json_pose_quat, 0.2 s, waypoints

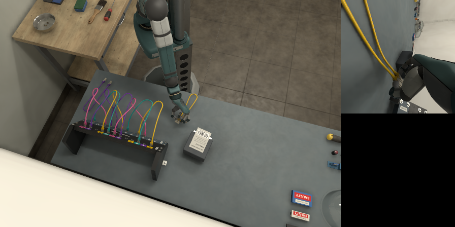R 95 575 886, 52 44 -73, -66 75 -1, 11, tips 18 28 107, 18 64 108, 6 45 63. Base. Camera 218 1001 2090, -8 -37 -93, -95 32 -5
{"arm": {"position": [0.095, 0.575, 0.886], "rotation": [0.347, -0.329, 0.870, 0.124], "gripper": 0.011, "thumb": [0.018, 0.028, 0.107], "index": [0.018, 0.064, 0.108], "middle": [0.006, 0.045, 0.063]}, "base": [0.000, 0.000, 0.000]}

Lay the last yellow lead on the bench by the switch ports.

{"arm": {"position": [0.108, 0.586, 0.866], "rotation": [0.350, -0.321, 0.871, 0.122], "gripper": 0.000, "thumb": [0.017, 0.033, 0.105], "index": [0.020, 0.056, 0.104]}}
